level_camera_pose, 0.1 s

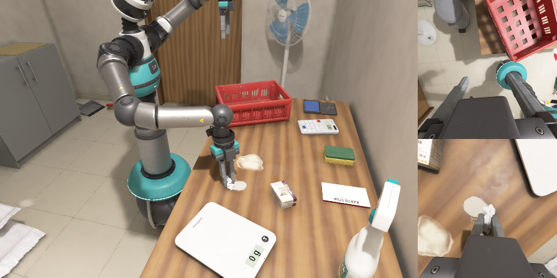R 31 608 630, 7 98 -16, -91 0 -42, 15. L 62 300 1290, 1 100 0, -27 0 -96, 80. Camera 621, -3 57 82, 100 5 0
R508652407507598484409500458015 L516575572501600500473500404080

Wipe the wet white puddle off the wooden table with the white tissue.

R512653409506598484409499458011
